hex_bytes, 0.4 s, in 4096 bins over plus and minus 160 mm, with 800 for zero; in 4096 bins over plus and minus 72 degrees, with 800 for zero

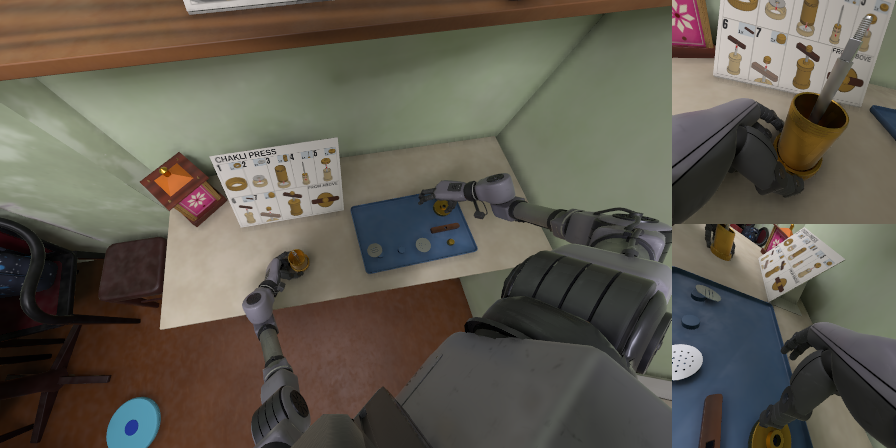R 366 818 392, -6 100 3, -92 -7 39, 86, tips 15 -4 124, 25 97 125, 5 97 125, -11 40 66, -27 37 60. L -151 902 188, 65 70 30, 49 -8 -87, 43, tips 14 -7 125, 24 -85 126, 5 -45 63, -12 -43 55, -28 -40 51. Base. Camera 913, 0 93 36, 100 0 0

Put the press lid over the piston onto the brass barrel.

5C35BE9208587FE9281C0800800800800800800800800800800800800800800800800800800800800800B50800800800800800800800800800800800800800800800800800800
